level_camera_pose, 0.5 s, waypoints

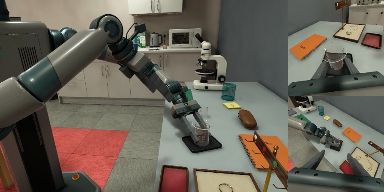R 48 204 573, 56 78 28, 45 0 -89, 95. L 224 433 649, 37 58 -72, -89 0 -45, 56. Camera 466, -1 35 94, 100 4 0
R512551393556578528545500411095 L556608412537558428411500455056

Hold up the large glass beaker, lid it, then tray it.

R512551393556577528545500411095 L556608412537558428411500455080
